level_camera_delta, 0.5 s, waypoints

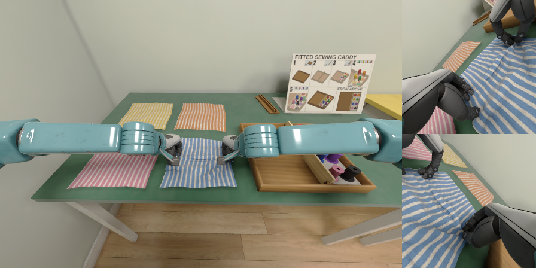R 98 404 311, -1 100 1, -15 -1 99, 0, tips 15 44 122, 21 56 124, 4 55 123. L -96 402 315, 0 100 2, -27 2 -96, 28, tips 15 -21 125, 21 -66 127, 5 -61 126. Base. Head 0 42. Camera 1198, 0 67 74, 100 0 0

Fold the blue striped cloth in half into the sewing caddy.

R500503499499500500500t502513495i499489496m500496499 L499507499499500501491t500493499i500504498m499508500 B500500500
